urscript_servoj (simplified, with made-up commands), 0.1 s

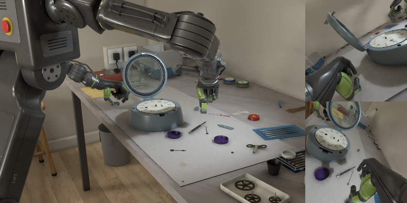R joints 30 77 -58 102 84 -31 -18, 421 -359 88, -1 1 -100, 83 56 -1, 30, tips 16 16 109, 16 80 112, 6 43 75, -10 40 66, -21 39 60. L joints 49 40 -96 98 -13 -25 92, 449 45 26, 16 -34 -93, -83 47 -31, 3, tips 17 -34 107, 18 -60 107, 6 -43 74, -10 -40 66, -21 -39 59. Torso joints 472. Base. Camera -638 -989 554, 74 59 -33, 61 -79 -4
right: servoj([0.5323, 1.3455, -1.0152, 1.7755, 1.4685, -0.5388, -0.3064])
right: rq_move(174)
right: set_thumb([0.016, 0.016, 0.109])
right: set_index([0.016, 0.080, 0.112])
right: set_middle([0.006, 0.043, 0.075])
right: set_ring([-0.010, 0.040, 0.066])
right: set_little([-0.021, 0.039, 0.060])
left: servoj([0.8565, 0.7033, -1.6829, 1.7158, -0.2332, -0.4377, 1.6141])
left: rq_move(248)
left: set_thumb([0.017, -0.034, 0.107])
left: set_index([0.018, -0.060, 0.107])
left: set_middle([0.006, -0.043, 0.074])
left: set_ring([-0.010, -0.040, 0.066])
left: set_little([-0.021, -0.039, 0.059])
set_torso([0.472])
set_base([0.000, 0.000, 0.0000])

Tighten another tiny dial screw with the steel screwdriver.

right: servoj([0.5047, 1.3462, -1.0147, 1.8464, 1.1428, -0.5228, 0.1352])
right: rq_move(211)
right: set_thumb([0.017, 0.026, 0.106])
right: set_index([0.017, 0.070, 0.107])
right: set_ring([-0.010, 0.040, 0.065])
left: rq_move(247)
left: set_middle([0.006, -0.043, 0.073])
set_base([0.000, 0.000, -0.0001])
